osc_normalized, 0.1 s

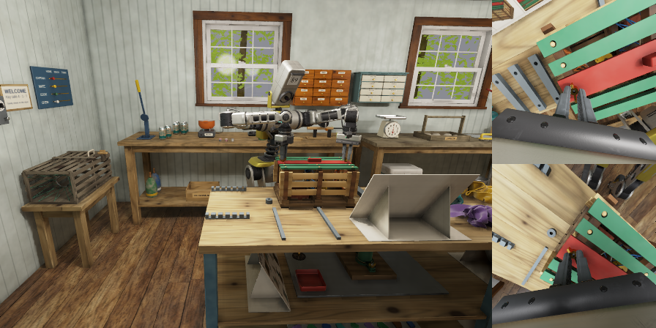R 420 -180 1051, 0 0 -100, -47 88 0, 11. L 536 130 1052, 0 0 -100, -84 -54 0, 14. Base. Camera 1565 -887 1403, -88 38 -28, 40 92 1

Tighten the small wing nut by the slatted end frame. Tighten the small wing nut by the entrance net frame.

[0.000, 0.000, 0.000, 0.000, 0.000, 0.000, 0.98, 0.000, 0.000, 0.000, 0.000, 0.000, 0.000, 0.99, 0.000, 0.000, 0.000]
